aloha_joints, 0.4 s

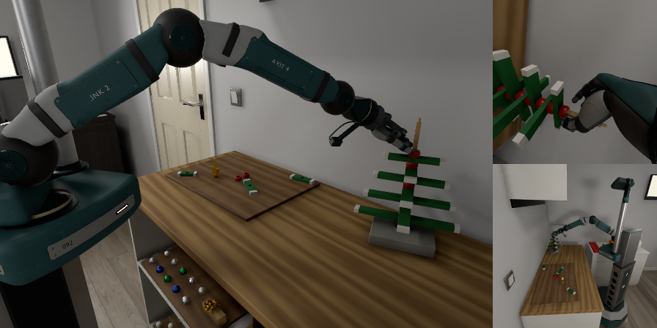R joints -39 52 65 -1 -65, 714 492 1075, 81 -5 -59, 8 100 2, 24, tips 15 20 124, 15 74 126, 6 44 74. Torso joints 678. Base. Camera 612 -340 1322, -34 87 -35, 93 35 -4
[-0.675, 0.911, 1.142, -0.010, -1.141, 0.25, 0.015, 0.020, 0.124, 0.015, 0.074, 0.126, 0.006, 0.044, 0.074, 0.678, 0.000, 0.000, 0.000]

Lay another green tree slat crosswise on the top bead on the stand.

[-0.733, 0.786, 1.333, -0.056, -0.903, 0.25, 0.015, 0.019, 0.124, 0.015, 0.075, 0.126, 0.006, 0.044, 0.074, 0.678, 0.000, 0.000, 0.000]
